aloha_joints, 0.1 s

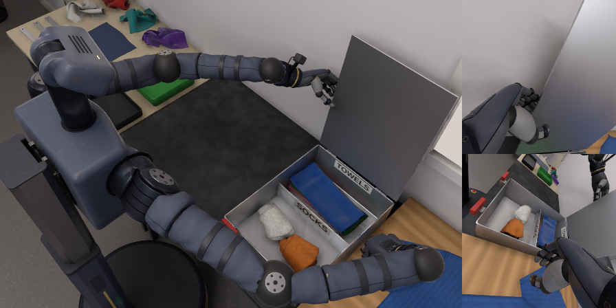R joints 44 77 -28 49 105 -100 -101, 416 -646 1013, 4 -9 -100, 33 94 -7, 24, tips 15 27 124, 21 67 125, 4 66 125, -13 67 122, -27 69 109. L joints 82 -13 -75 45 44 -36 99, 702 -272 1139, 14 -82 -55, -99 -15 -3, 41, tips 15 -19 124, 21 -74 125, 4 -75 125, -12 -75 122, -28 -77 109. Torso joints 737. Base. Camera -146 -738 2062, 41 45 -79, 73 -68 -1
[1.440, -0.235, -1.309, 0.786, 0.776, -0.623, 1.721, 0.42, 0.015, -0.019, 0.124, 0.021, -0.074, 0.125, 0.004, -0.075, 0.125, -0.012, -0.075, 0.122, -0.028, -0.077, 0.109, 0.769, 1.341, -0.493, 0.861, 1.838, -1.745, -1.765, 0.25, 0.015, 0.027, 0.124, 0.021, 0.067, 0.125, 0.004, 0.066, 0.125, -0.013, 0.067, 0.122, -0.027, 0.069, 0.109, 0.737, 0.000, 0.000, 0.000]

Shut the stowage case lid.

[1.439, -0.232, -1.309, 0.790, 0.772, -0.626, 1.724, 0.42, 0.015, -0.019, 0.124, 0.021, -0.075, 0.126, 0.004, -0.074, 0.125, -0.012, -0.075, 0.122, -0.028, -0.077, 0.109, 0.769, 1.341, -0.493, 0.860, 1.839, -1.745, -1.765, 0.25, 0.015, 0.027, 0.124, 0.021, 0.066, 0.125, 0.004, 0.066, 0.125, -0.013, 0.066, 0.122, -0.027, 0.069, 0.109, 0.737, 0.000, 0.000, 0.000]
